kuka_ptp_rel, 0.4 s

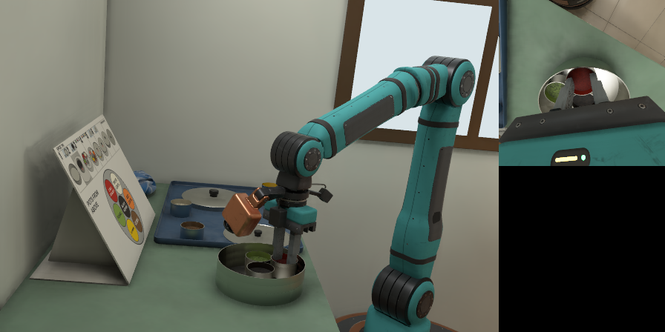R joints -43 -7 118 0 69 0, 428 342 54, 0 0 -100, -68 74 0, 31. Camera 515 1439 511, 1 -97 -24, -99 -3 10

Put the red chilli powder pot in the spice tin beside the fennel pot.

PTP_REL {A1 0.02, A2 0.23, A3 0.45, A4 0.00, A5 -0.68, A6 -0.02}
GRIP(34.4)
